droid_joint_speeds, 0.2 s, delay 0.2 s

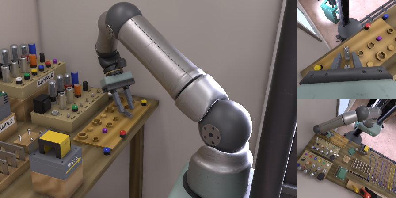R joints 22 60 -30 73 17 88 159, 430 -335 38, -49 30 -82, 53 85 0, 33. Torso joints 487. Camera -54 745 660, 31 -84 -44, -93 -36 3

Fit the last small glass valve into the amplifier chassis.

[0.00, 0.01, 0.00, 0.00, 0.01, -0.01, 0.00, 0.70, 0.000]
